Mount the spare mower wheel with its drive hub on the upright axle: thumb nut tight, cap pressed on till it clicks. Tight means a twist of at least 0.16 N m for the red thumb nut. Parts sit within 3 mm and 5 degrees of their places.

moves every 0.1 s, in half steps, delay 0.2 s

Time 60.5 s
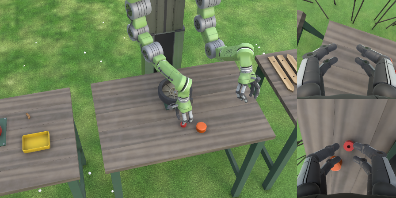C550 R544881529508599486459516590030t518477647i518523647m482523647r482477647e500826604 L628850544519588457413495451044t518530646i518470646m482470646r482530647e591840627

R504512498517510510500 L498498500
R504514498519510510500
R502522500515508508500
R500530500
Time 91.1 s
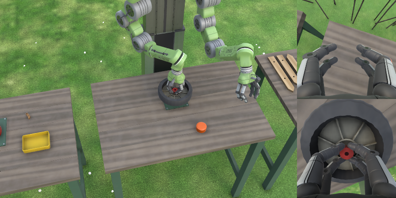C550 R534875577500600500417500556004t519490645i518510647m482510645r482491648e485834633 L628850543519588457413495451044t518530646i518470646m482470646r482530647e591839628

R500500502500618500500e502502498
R500500502500618500500e502498498
R500500502500618500500e502500498
R500500502500620500500e500498500
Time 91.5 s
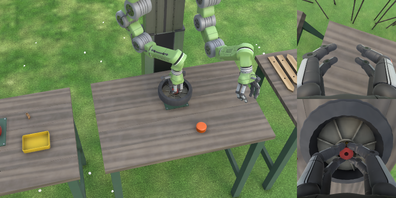C550 R534875577500600500485500599003t519490645i518509647m482510645r482491648e485834633 L628850544519588457413495451044t518530646i518470646m482470646r482530647e591839628

R500500502500620500500e500498498
R500500502500618500500e502500498
R500500502500618500500e502502498
R500500502500618500500e502502498
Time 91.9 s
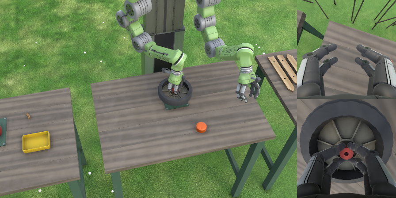C550 R534875577500600500564500577003t519490645i518509647m482510645r482491648e485834633 L628850544519588457413495451044t518530646i518470646m482470646r482530647e591839628

R500500504500620500500e502500498
R500500504500618500500e500500498
R500500504500620500500e500500498
R500500504500620500500e500500498
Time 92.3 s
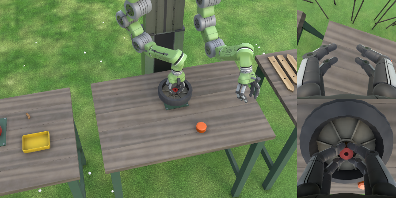C550 R534875577500600500600500505002t519490645i518509647m482510645r482491648e485834633 L628850543519588457413495451044t518530646i518470646m482470646r482530647e591839628

R500500504500618498500e500500498
R500500504500618498500e500500500
R500500504500620500500
R500500504500618500500
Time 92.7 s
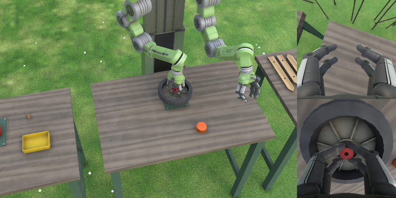C550 R533875577500600500571500429002t519491645i518509647m482510645r482491648e485834633 L628850543519588457413495451044t518530646i518470646m482470646r482530647e591839628

R500500504500618500500
R500500504500612498500e505516495
R500500502500572498500
R500500504500530500500
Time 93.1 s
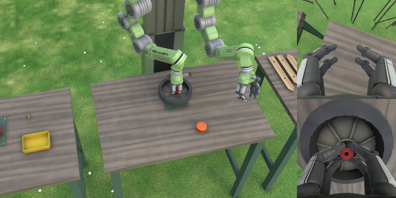C550 R533875577500600500497500400002t519491645i518509647m482510645r482491648e485838632 L628850543519588457413495451044t518530646i518470646m482470646r482530647e591839628

hold
R500500502500500500500
R500498502t499512494i500475486m500480490r500528485
R500496504t499517491i500468481m500474485r500535479
